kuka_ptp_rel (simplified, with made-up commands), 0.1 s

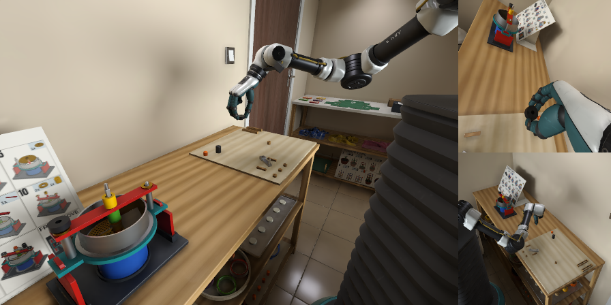R joints 7 53 101 63 -68 -15, 466 -437 218, -1 -1 -100, 92 39 -1, 21, tips 15 30 124, 24 67 125, 7 65 125, -10 43 56, -22 42 51. Torso joints 455. Base. Camera 544 353 425, -4 -91 -41, -100 4 2

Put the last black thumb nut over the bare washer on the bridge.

PTP_REL {A1 0.37, A2 -0.36, A3 -0.34, A4 -0.17, A5 -0.32, A6 -0.27}
GRIP(6.5)
SET_base({forward 0.7, left -0.4, turn_left 0.50})
